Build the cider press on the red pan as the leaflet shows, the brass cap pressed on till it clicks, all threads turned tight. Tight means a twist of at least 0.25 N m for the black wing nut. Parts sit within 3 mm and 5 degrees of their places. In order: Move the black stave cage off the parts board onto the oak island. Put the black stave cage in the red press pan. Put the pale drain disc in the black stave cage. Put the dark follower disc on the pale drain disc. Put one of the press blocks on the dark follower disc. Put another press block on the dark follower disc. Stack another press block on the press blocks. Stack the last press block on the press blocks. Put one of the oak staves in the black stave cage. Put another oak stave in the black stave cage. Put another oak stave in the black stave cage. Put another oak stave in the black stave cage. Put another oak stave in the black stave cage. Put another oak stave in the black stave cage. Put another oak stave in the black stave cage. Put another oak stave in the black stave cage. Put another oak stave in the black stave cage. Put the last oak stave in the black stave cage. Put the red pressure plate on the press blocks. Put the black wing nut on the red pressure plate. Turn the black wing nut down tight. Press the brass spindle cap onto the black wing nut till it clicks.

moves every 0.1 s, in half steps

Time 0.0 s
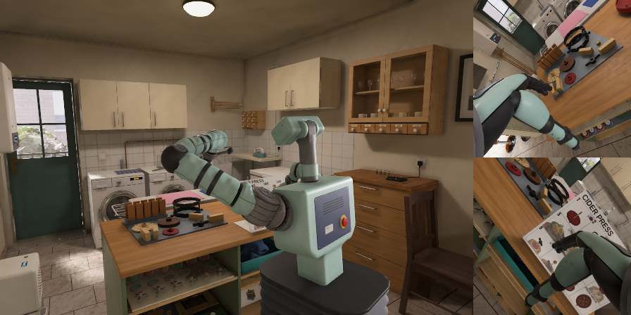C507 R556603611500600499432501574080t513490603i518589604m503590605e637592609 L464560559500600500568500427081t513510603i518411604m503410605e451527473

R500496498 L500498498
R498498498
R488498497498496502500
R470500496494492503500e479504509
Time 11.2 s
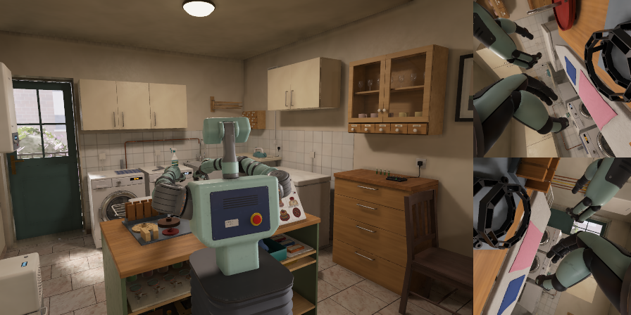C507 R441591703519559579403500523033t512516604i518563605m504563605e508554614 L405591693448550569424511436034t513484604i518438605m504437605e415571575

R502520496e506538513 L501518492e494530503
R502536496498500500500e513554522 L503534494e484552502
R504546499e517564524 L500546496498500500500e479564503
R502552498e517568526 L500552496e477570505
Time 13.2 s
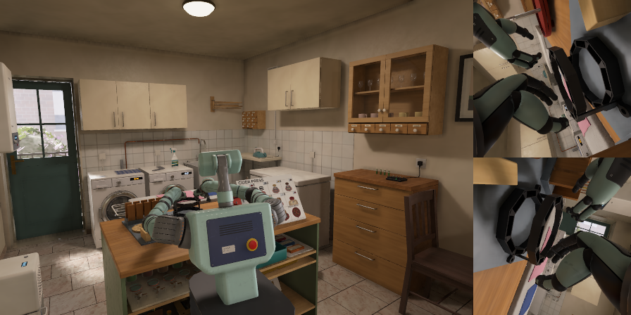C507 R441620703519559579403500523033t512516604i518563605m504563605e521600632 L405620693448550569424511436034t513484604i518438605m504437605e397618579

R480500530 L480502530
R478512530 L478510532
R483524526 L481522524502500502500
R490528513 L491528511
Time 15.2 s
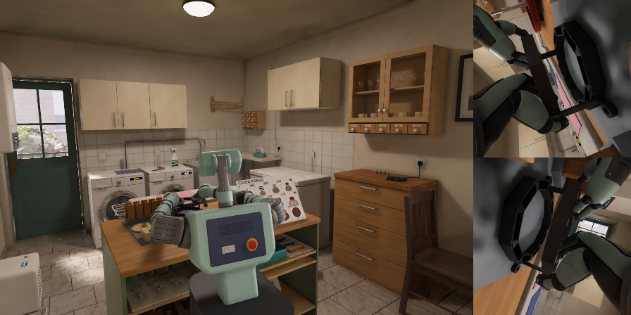C507 R435631711519559579403500523028t513518604i518560605m504560605e509603628 L399631701448549570424511436030t513482604i518440605m504440605e404615583

Rt500505500i500495500m500495500 Lt500496500i500505500m500505500
R503496494t500504500i500495500m500495500 Lt500497500i500505500m500505500
Rt500504500i500495500m500495500 Lt500497500i500505500m500505500
Rt500504500i500494500m500495500 Lt500501500i500505500m500505500
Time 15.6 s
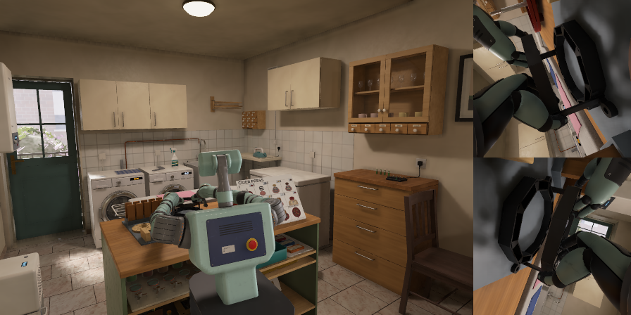C507 R435631711519559579403500523018t513523604i518554606m504555606e509603628 L399631701448549570424511436021t513480604i518446605m504446605e404615583

Rt500504500i500494500m500501500 Li500505500m500505500
Rt500504500i500499500m500501500 Li500505500m500503500
Rt500501500i500497499m500498499 Lt500494499i500503499m500502499
Rt501510497i499490497m500494498 Lt501485497i500507497m500504498
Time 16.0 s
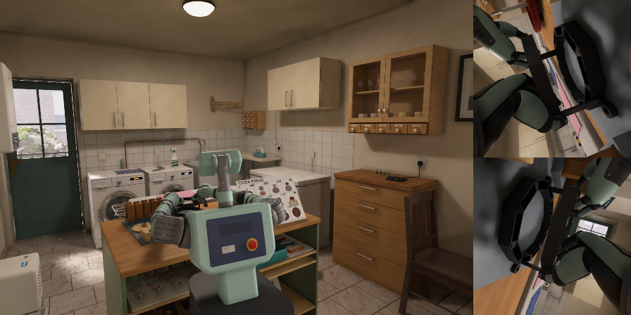C507 R435631711519559579403500523015t513526605i518553606m504555606e509603628 L399631701448549570424510436018t513479604i518450605m504448605e404615583

Rt502518493i499484494m500491497 Lt501481495i499510496m500505497
Rt503524490i499481492m500490496
R505482495 L503480494t502483495i499511496m500507497
R505456495i499482492 L503454494
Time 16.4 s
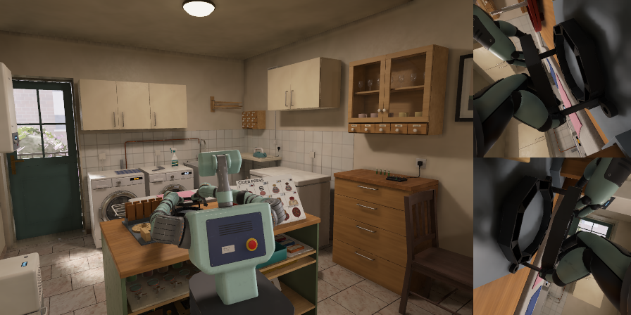C507 R435629711519559579403500523012t513527604i518551605m503553605e509603628 L399629701448550569424510436016t512477604i517450605m503448605e404615583

R510438483m501491497 L510436481500500500500t502482494i500512495m500508497
R523432463 L523430459t502479494i499514495m501509497
R536440440 L536442438t503477492i499515494m501510496
R546458425e578488520 L544458423t503476491i499515493
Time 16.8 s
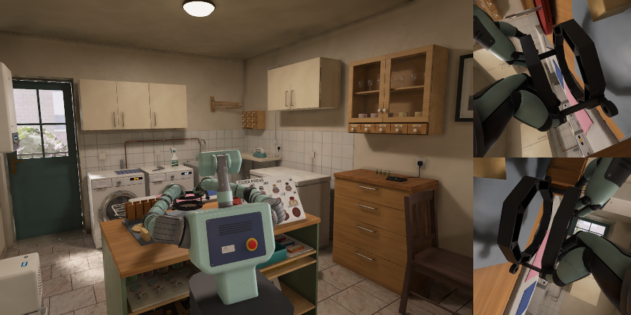C507 R441616702518558579403500523012t512527604i516551605m504553605e519599632 L405617692448550569424510436015t513477604i518451605m504448605e397615579

R553472418 L549470415
R553476416 L551476416
R553478416 L551478416
R553478416 L553476414500500500500
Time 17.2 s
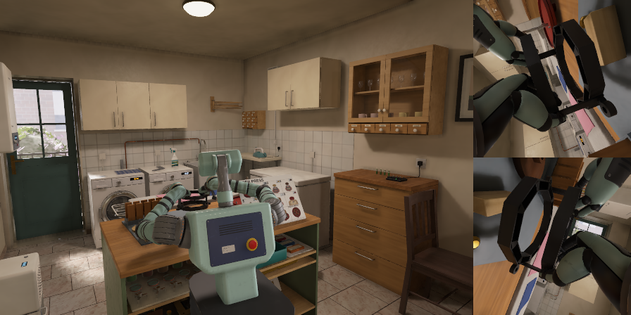C507 R452612684518558579403500523012t512527604i516551605m504553605e537597634 L416612674448549569424510436013t512476604i520453604m504447605e390624572

R551476418 L551474416
R550478420 L549476417
R543482431e537482497 L543480429
R533484446e529480496 L533484446
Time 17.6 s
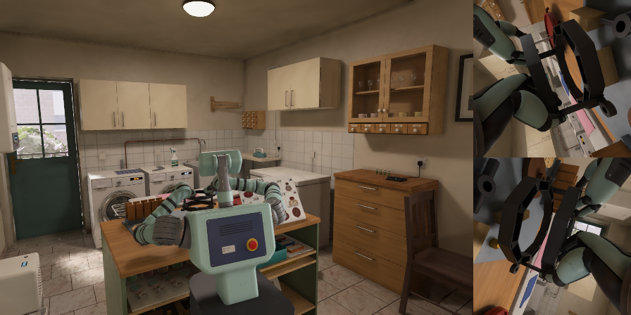C507 R462608668518558579403499523012t512527604i516551605m504553605e548593634 L426608657447549569424510435013t512476604i520453604m504447605e388627570

R520490466 L520488466
R510492487 L508492483500500500500t505477492i497513495m500512495
R502496496
hold
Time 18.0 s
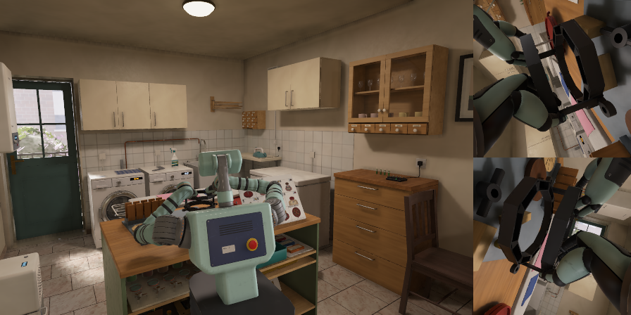C507 R464607666518559579403500523012t512527604i516551605m504553605e550592633 L428608655447550569425510435014t512476604i519452605m503447605e389628570

hold
B496500501
Rt503524489i501483493 B486500504
L501492492 B473500508
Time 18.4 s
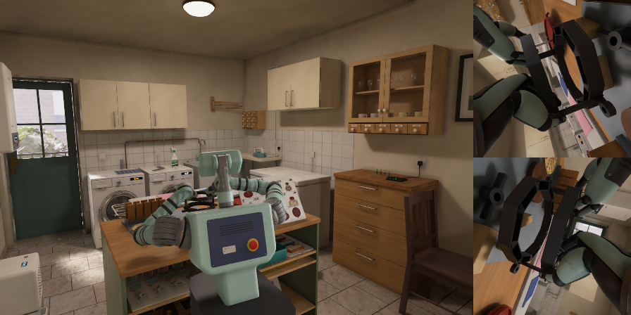C507 R463608663518559579402500522012t513527604i518551605m504553605e551591631 L427609652447550568425509434014t512476604i518452605m503447605e389628567

B461501512
B452501515
B445500517
B440500519
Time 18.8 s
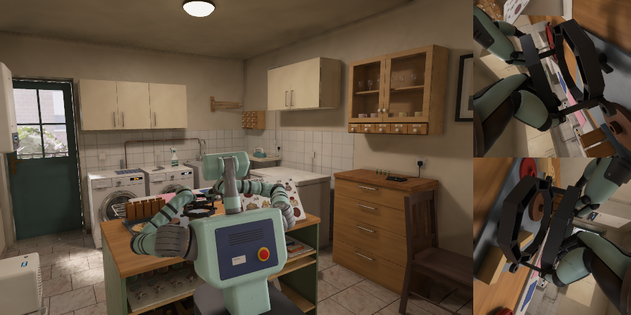C507 R465607639514559580402500517012t513527604i519550605m504553605e553591615 L430608626444550566428510431014t512476604i518452605m503447605e395628543

B440500519
Lt506477491 B443500518
B449500516
B457501513
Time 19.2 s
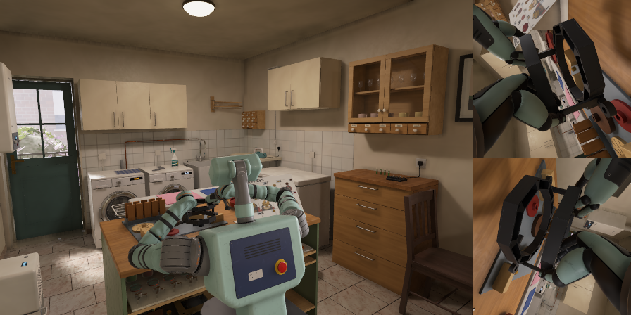C507 R468607614510559580401500512012t514527604i519550605m504553605e557592595 L434607600440550563432510427014t512476604i518452605m503447605e403628515

B469501509
B482500505
hold
R499502506
